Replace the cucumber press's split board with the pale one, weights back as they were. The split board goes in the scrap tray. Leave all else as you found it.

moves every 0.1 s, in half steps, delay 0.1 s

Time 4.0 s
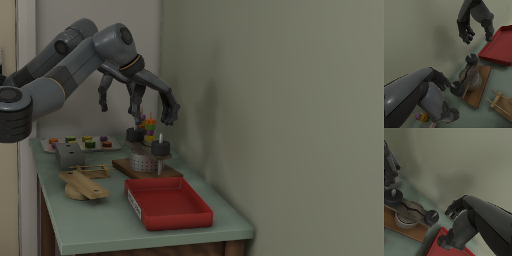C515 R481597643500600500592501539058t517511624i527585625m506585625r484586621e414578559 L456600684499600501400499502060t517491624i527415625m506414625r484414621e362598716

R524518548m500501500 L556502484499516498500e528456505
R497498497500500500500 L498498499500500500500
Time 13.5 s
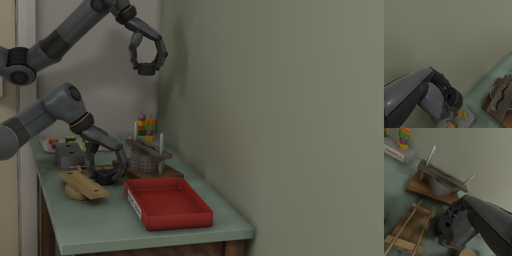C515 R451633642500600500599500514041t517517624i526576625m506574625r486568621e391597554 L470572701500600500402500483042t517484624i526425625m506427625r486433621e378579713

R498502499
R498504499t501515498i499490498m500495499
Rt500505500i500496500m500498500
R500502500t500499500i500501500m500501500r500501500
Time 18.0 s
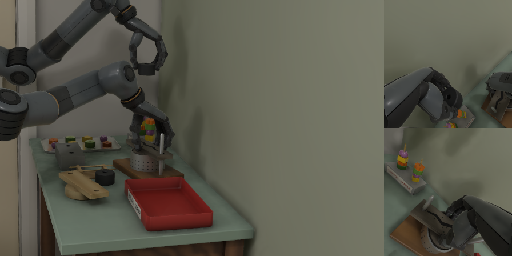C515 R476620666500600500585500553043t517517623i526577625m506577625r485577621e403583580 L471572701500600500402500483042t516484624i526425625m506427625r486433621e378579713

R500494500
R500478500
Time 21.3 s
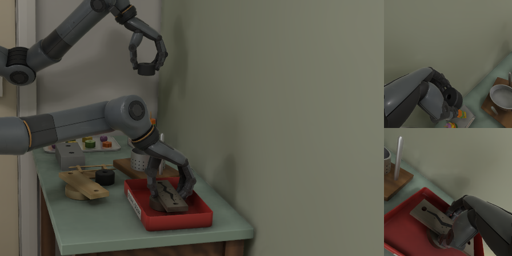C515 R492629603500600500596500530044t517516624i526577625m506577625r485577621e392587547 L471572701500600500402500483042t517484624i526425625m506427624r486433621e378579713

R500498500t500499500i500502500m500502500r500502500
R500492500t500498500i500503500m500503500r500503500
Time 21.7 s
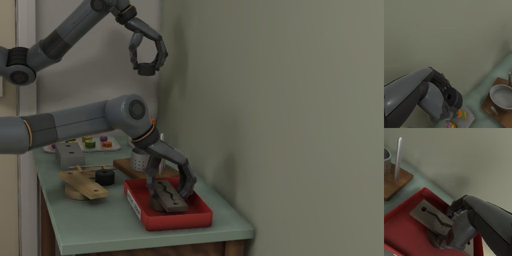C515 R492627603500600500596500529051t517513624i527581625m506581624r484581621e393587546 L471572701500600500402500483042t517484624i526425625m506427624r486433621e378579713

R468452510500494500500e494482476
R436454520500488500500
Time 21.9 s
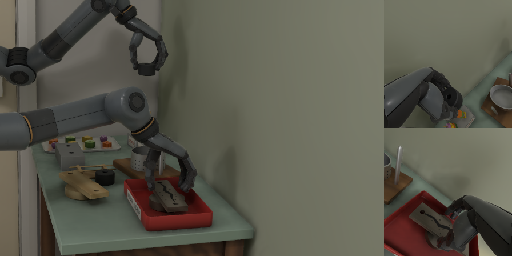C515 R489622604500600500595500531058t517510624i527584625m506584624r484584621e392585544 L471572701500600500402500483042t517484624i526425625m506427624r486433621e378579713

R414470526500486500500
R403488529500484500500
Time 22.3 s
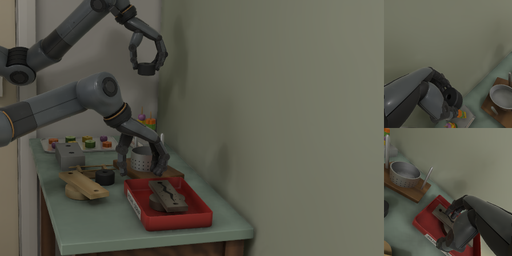C515 R469618610501600500591500542059t517509624i527584625m506584624r484584621e385586535 L471572701500600500402500483042t517484624i526425625m506427624r486433621e378579713

R398500530501482502500
R398502530501482502500
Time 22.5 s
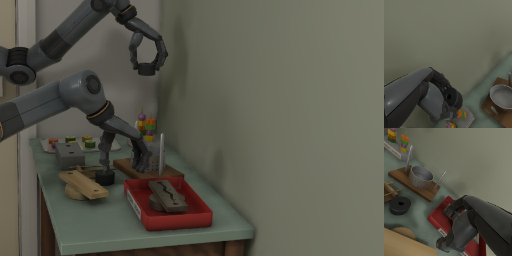C515 R459618614500600500588500547059t517509624i527584625m506584624r484584621e382586532 L471572701500600500402500483042t517484624i526425625m506427624r486433621e378579713

R402510531499484502500e473504476
R412520528500486500500e474506481
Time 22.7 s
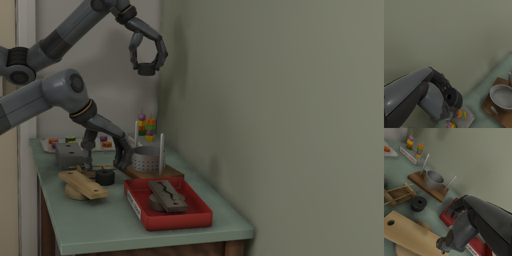C515 R448619617500600500585500553059t517509624i527584625m506584624r484584621e378587529 L471572701500600500402500483042t517484624i526425625m506427624r486433621e378579713

R441528517502490501500
R471532509501494502500
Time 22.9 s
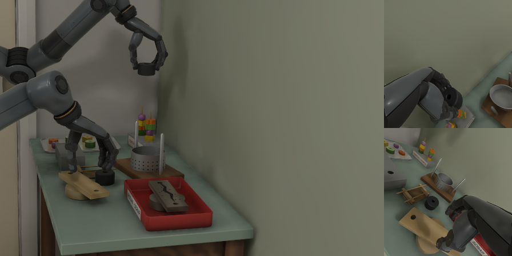C515 R441622619501600500583499556059t517509624i527584625m506584624r484584621e376588527 L471572701500600500402500483042t517484624i526425625m506427624r486433621e378579713

R491522504
hold
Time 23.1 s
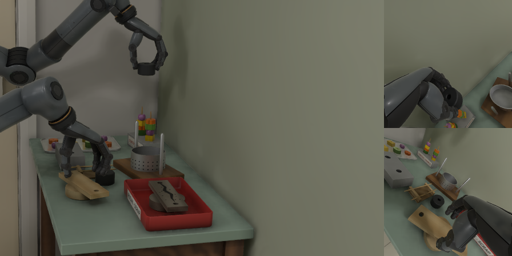C515 R440625619500600500582500557059t517509624i527584625m506584624r484584621e375589527 L471572701500600500402500483042t517484624i526425625m506427624r486433621e378579713

hold
R498498499
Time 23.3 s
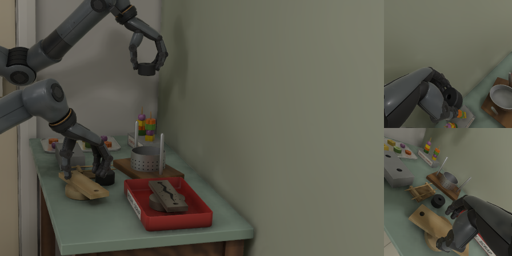C515 R440625620500600500582500557059t517509624i527584625m506584624r484584621e375589527 L471572701500600500402500483042t517484624i526425625m506427624r486433621e378579713

hold
hold
R503514497
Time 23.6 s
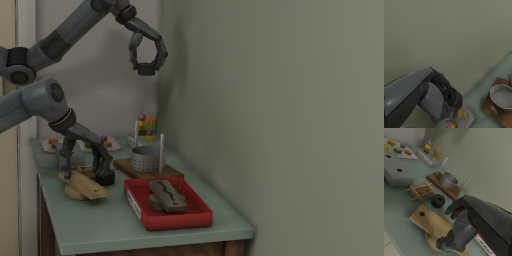C515 R440625620500600500582500557059t517509624i527584625m506584624r484584621e375589527 L471572701500600500402500483042t517484624i526425625m506427624r486433621e378579713

R505526495
R503526497
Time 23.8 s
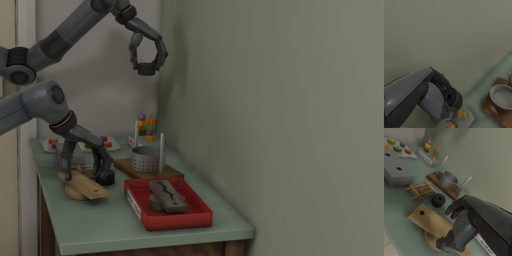C515 R441628619500600500582500557059t517509624i527584625m506584624r484584621e374590527 L471572701500600500402500483042t517484624i526425625m506427624r486433621e378579713

R501520496
hold
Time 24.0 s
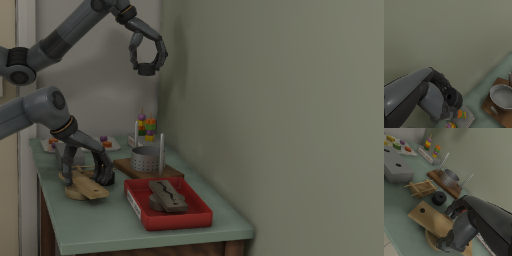C515 R441630619500600500582500557059t517509624i527584625m506584624r484584621e374591527 L471572701500600500402500483042t517484624i526425625m506427624r486433621e378579713

R500502500
hold
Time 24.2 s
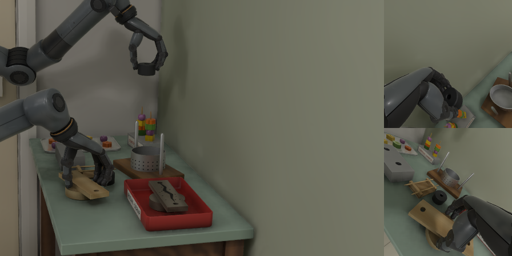C515 R441631619500600500582500557059t517509624i527584625m506584624r484584621e374591527 L471572701500600500402500483042t517484624i526425625m506427624r486433621e378579713

hold
R498498499t500504500i500497500m500498500r500497500
Rt500509500i499492500m500492500r501492500
R500498500t500513500i499488500m500488500r501488500
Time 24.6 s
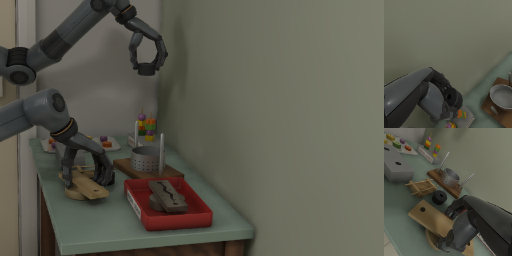C515 R441630619500600500582500557056t517511624i527583625m506583624r484583621e374591527 L471572701500600500402500483042t517484624i526425625m506427624r486433621e378579713

Rt500501500i500499500m500499500r500495500
Rt500505499i500500499
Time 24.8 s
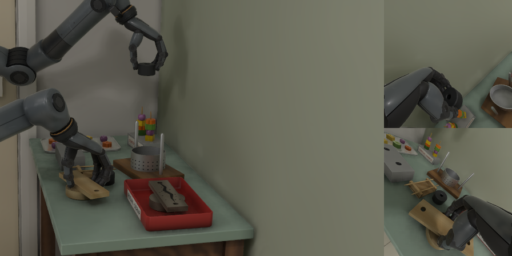C515 R441630619500600500582500557045t517515624i526577625m506576625r485576621e374591528 L471572701500600500402500483042t517484624i526425625m506427624r486433621e378579713

Rt501514498i500496499m500501499
Rt501518497i499492499m500497499r500498499
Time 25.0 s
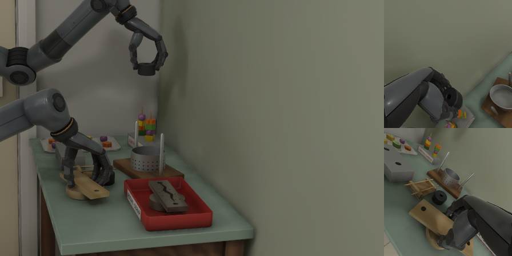C515 R441630619500600500582500557047t517516624i526578624m506580624r485577621e374591528 L471572701500600500402500483042t517484624i526425625m506427624r486433621e378579713

R498494499r500496499
R498476499t501518496i499487498m500493499
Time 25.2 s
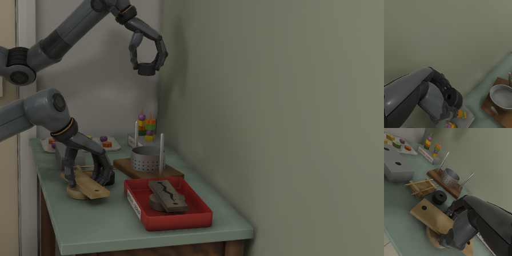C515 R441630619500600500582500557044t517518623i526578624m506579624r485577621e374591527 L471572701500600500402500483042t517484624i526425625m506427624r486433621e378579713

R500454500
R503428505i499487498
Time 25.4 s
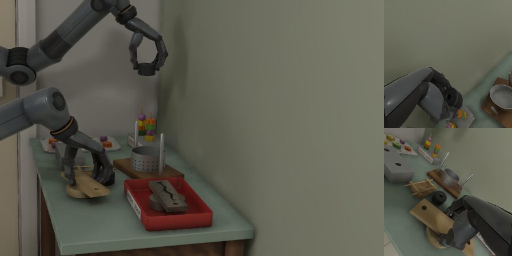C515 R441627619500600500582500557043t517518623i526578624m506578624r485577621e375589527 L471572701500600500402500483042t517484624i526425625m506427624r486433621e378579713

R509410513
R526410534t501519496
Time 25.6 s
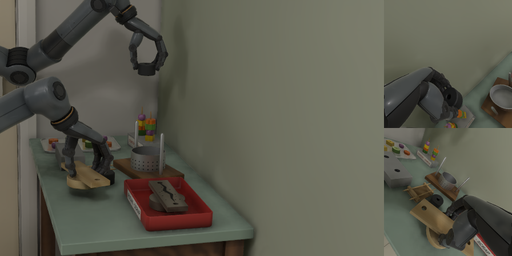C515 R442619619500600500582500557043t517518623i526577624m506577624r485577621e378586528 L471572701500600500402500483042t517484624i526425625m506427624r486433621e378579713

R541420555
R550430568498502499500
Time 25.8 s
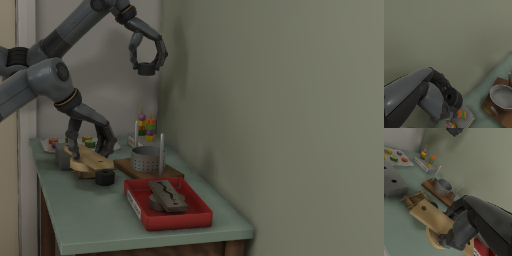C515 R445609624500600500582500557043t517518623i526577624m506577624r485576621e385584534 L471572701500600500402500483042t517484624i526425625m506427624r486433621e378579713

R553436572
R554444575501502498500
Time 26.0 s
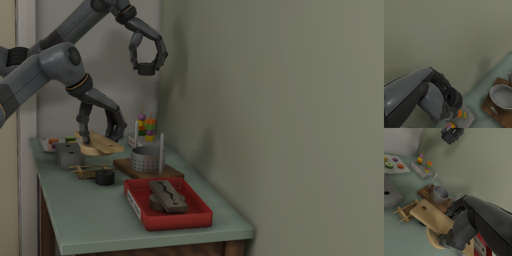C515 R451602632499600500583501556043t517518623i526577624m506577624r485576621e393582543 L471572701500600500402500483042t517484624i526425625m506427624r486433621e378579713

R558456578501502498500
R561474581501504498500
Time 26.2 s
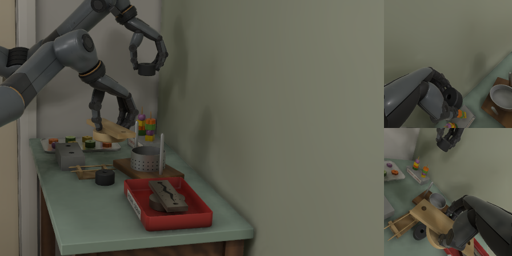C515 R457597640499600500583501556043t517518623i526577624m506577624r485576621e399579553 L471572701500600500402500482042t517484624i526425625m506427624r486433621e378579713

R564488584
R563498581501502498500
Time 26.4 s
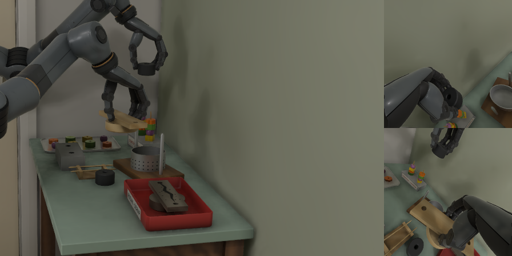C515 R464594649499600500584501555043t517518623i526577624m506577624r485576621e403576564 L471572701500600500402500483042t517484624i526425625m506427624r486433621e378579713

R559502578501502498500
R546502560
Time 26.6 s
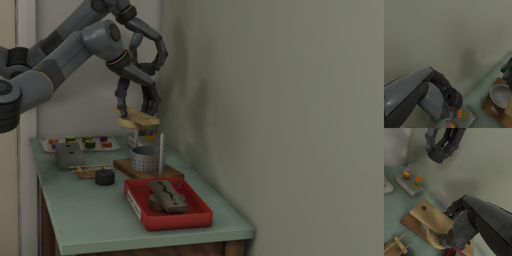C515 R471594658499600499584501554043t517518623i526577624m506577624r485576621e406574574 L471572701500600500402500483042t517484624i526425625m506427624r486433621e378579713

R531500539501502496500
R516500517 L497496497
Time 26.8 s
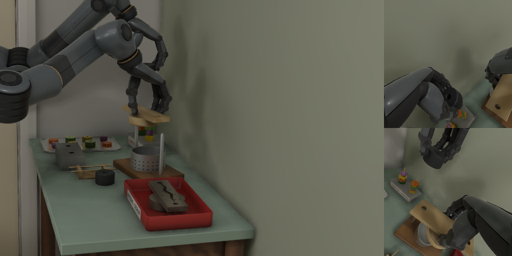C515 R475595664499600499584501554043t517518623i526577624m506577624r485576621e406572580 L471572701500600500402500482042t517484624i526425625m506427624r486433621e378579713

hold
hold
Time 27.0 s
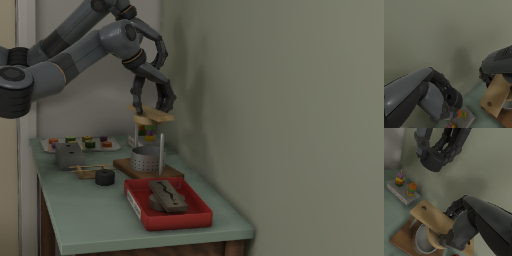C515 R477595666500600499585501553043t517518623i526577624m506577624r485576621e406571581 L471572701500600500402500483042t517484624i526425625m506427624r486433621e378579713

hold
R497514497504498499500e499506487
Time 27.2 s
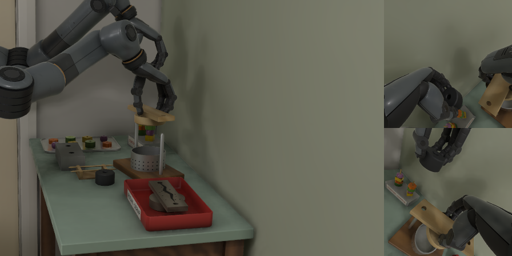C515 R477595666500600500585500553043t517518623i526577624m506577624r485576621e406572581 L471572701500600500402500483042t517484624i526425625m506427624r486433621e378579713

R494530498506496500500
R497538497 L498496499t503479496
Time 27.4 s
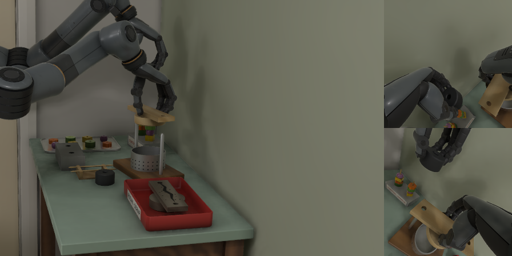C515 R476597666500600501584499554043t517518623i526577624m506577624r485576621e406573579 L471572701500600500402500483042t517484624i526425625m506427624r486433621e378579713

R498538499504498499500
R498540499
